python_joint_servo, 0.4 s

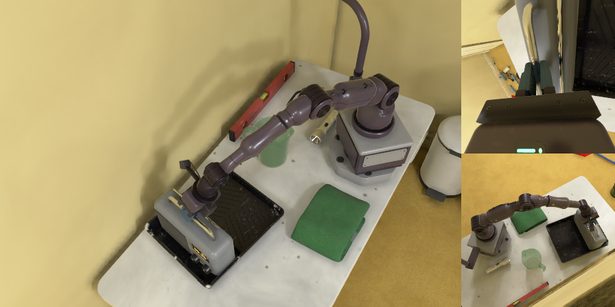R joints -27 59 -9 54 -9 41 86, 606 210 943, 50 -3 -87, -74 -54 -40, 12. Camera 522 831 1944, -5 -62 -78, -98 18 -8
arm.servo_j([-0.465, 1.027, -0.153, 0.936, -0.150, 0.719, 1.509])
arm.gripper.move(0.012)

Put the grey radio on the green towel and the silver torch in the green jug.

arm.servo_j([-0.465, 0.953, -0.152, 0.862, -0.144, 0.855, 1.479])
arm.gripper.move(0.000)
